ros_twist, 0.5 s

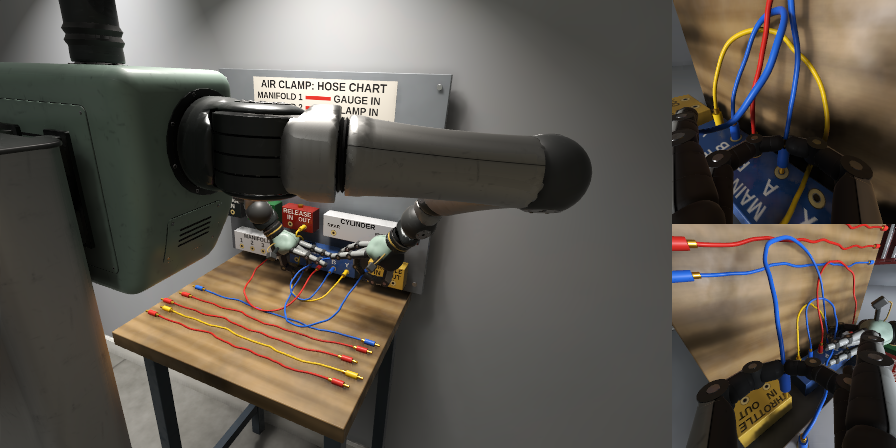R 497 -231 134, 17 57 -80, -1 82 58, 0, tips 0 -9 129, 23 89 140, 0 7 131, -23 78 145. L 592 -10 42, 18 -56 -81, 0 82 -57, 1, tips 0 11 129, 23 -95 135, 0 -8 131, -23 -97 134. Base. Camera -295 -495 604, 85 37 -37, 41 -91 3

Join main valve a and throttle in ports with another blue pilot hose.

right_twist: {linear: {x: -0.001, y: 0.000, z: 0.000}, angular: {x: 0.00, y: 0.00, z: 0.00}}
right_gripper: {position: 0.000}
right_thumb: {thumb_x: 0.000, thumb_y: 0.000, thumb_z: 0.000}
right_index: {index_x: 0.000, index_y: 0.000, index_z: 0.000}
right_middle: {middle_x: 0.000, middle_y: 0.000, middle_z: 0.000}
right_ring: {ring_x: 0.000, ring_y: 0.000, ring_z: 0.000}
left_twist: {linear: {x: 0.027, y: 0.009, z: 0.018}, angular: {x: 0.00, y: 0.00, z: 0.00}}
left_gripper: {position: 0.000}
left_thumb: {thumb_x: 0.000, thumb_y: 0.000, thumb_z: 0.000}
left_index: {index_x: 0.000, index_y: 0.002, index_z: 0.002}
left_middle: {middle_x: 0.000, middle_y: 0.003, middle_z: -0.001}
left_ring: {ring_x: 0.000, ring_y: 0.000, ring_z: 0.000}
cmd_vel: {linear: {x: -0.001, y: 0.000}, angular: {z: 0.000}}
